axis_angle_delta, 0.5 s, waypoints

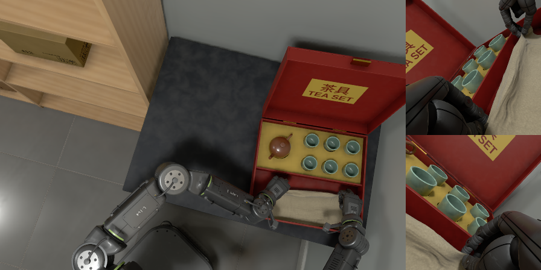R 757 -250 46, 28 15 -95, 84 43 32, 0, tips 15 39 102, 20 48 105, 4 45 104, -8 36 47, -18 35 43. L 637 -69 46, 32 -2 -95, -94 9 -32, 0, tips 14 -38 102, 23 -41 105, 5 -41 103, -8 -37 47, -18 -35 43. Base. Camera 363 71 1293, 17 16 -97, 68 -73 0

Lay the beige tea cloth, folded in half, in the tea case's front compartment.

right position: 1.1 0.7 -1.8; rotation: -0.02 -0.92 -0.40 1.3; thumb: 0.0 1.0 -0.5; index: -0.2 -1.0 -0.4; middle: 0.0 -0.5 -0.2; ring: 0.0 -0.1 0.0; little: 0.1 -0.1 0.1
left position: 1.1 0.9 -1.7; rotation: -0.40 -0.92 0.01 0.9; thumb: 0.1 -1.1 -0.5; index: -0.6 1.1 -0.5; middle: -0.1 0.5 -0.2; ring: 0.0 0.0 0.0; little: 0.0 0.1 0.0
base: 0.0 0.0 0.0
